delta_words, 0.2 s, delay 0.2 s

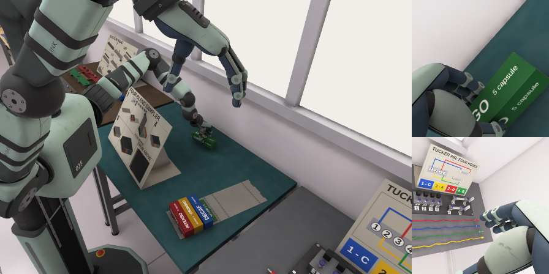R 4 167 345, 0 100 0, 99 0 -14, 81, tips 13 -10 103, 18 89 104, 3 90 105, -11 90 102. L 40 782 1075, 1 100 -1, -70 0 -72, 32, tips 13 -14 104, 18 -59 106, 3 -59 105, -10 -59 102. Base. Camera 1689, 3 59 81, 100 -6 0

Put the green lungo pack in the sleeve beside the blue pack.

R left 1 near 1 tipaway 0 L right 15 up 31 near 82 cw 4 close 16t501480496i499510497m500506498r500503499
